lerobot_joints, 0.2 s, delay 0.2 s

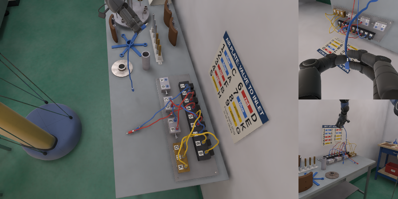R joints 19 134 -54 128 -72 -23 80, 197 -924 490, -23 -70 -67, 81 25 -54, 1, tips 0 -14 159, 15 5 162, -15 13 160. Torso joints 900. Base. Camera -395 -1091 1041, 46 11 -88, 20 -98 -1
{"j1.pos": 18.9, "j2.pos": 133.5, "j3.pos": -54.1, "j4.pos": 127.8, "j5.pos": -71.6, "j6.pos": -22.7, "j7.pos": 80.3, "grip.pos": 1, "thumb_x.pos": 0.0, "thumb_y.pos": -14.4, "thumb_z.pos": 159.0, "index_x.pos": 15.2, "index_y.pos": 5.2, "index_z.pos": 161.6, "middle_x.pos": -15.2, "middle_y.pos": 12.9, "middle_z.pos": 159.9, "t1.pos": 899.9, "forward.pos": 0.0, "left.pos": 0.0, "turn_left.pos": 0.0}

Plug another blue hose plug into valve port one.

{"j1.pos": 18.9, "j2.pos": 133.5, "j3.pos": -54.0, "j4.pos": 127.8, "j5.pos": -71.6, "j6.pos": -22.6, "j7.pos": 80.3, "grip.pos": 0, "thumb_x.pos": 0.0, "thumb_y.pos": -5.0, "thumb_z.pos": 153.7, "index_x.pos": 15.2, "index_y.pos": -4.0, "index_z.pos": 155.8, "middle_x.pos": -15.2, "middle_y.pos": 5.3, "middle_z.pos": 155.9, "t1.pos": 899.9, "forward.pos": 0.0, "left.pos": 0.0, "turn_left.pos": 0.0}
